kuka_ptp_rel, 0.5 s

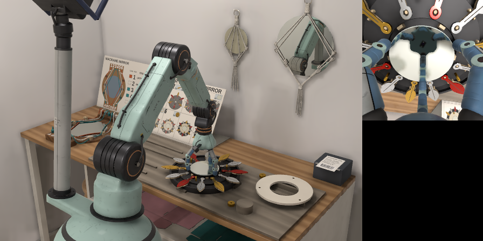R joints -8 36 99 -3 37 -64, 488 70 56, -1 -1 -100, 26 96 -1, 115, tips 0 -68 147, 57 32 147, -55 32 147. Torso joints 259. Base. Camera -857 -932 950, 71 59 -38, 64 -77 -2

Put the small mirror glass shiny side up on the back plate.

PTP_REL {A1 0.07, A2 0.74, A3 -0.11, A4 -0.02, A5 -0.62, A6 -0.03}
GRIP(100.6)
SET_thumb({thumb_x 0.0, thumb_y -5.7, thumb_z -0.3})
SET_index({index_x 7.0, index_y 3.6, index_z 0.2})
SET_middle({middle_x -7.7, middle_y 4.3, middle_z 0.0})
